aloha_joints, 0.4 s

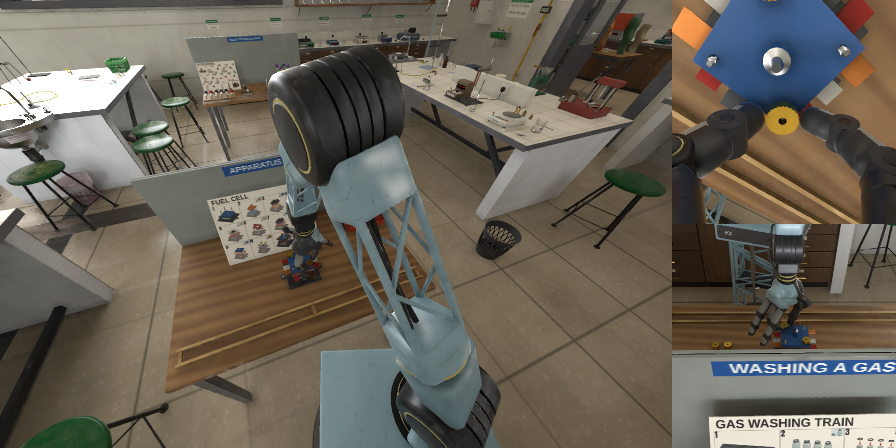R joints -44 30 -15 120 14 31 52, 533 290 891, 1 0 -100, 83 -55 1, 27, tips 0 -28 175, 30 111 168, 0 23 177, -30 112 167. Torso joints 492. Camera 20 201 1643, 69 -2 -73, -3 -100 0
[-0.772, 0.530, -0.264, 2.099, 0.250, 0.536, 0.914, 0.18, 0.000, -0.028, 0.175, 0.030, 0.111, 0.168, 0.000, 0.023, 0.177, -0.030, 0.112, 0.167, 0.492]

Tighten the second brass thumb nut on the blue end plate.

[-0.573, 0.515, -0.029, 2.095, 0.031, 0.529, 0.238, 0.17, 0.000, -0.026, 0.176, 0.030, 0.125, 0.157, 0.000, 0.022, 0.178, -0.030, 0.124, 0.157, 0.492]
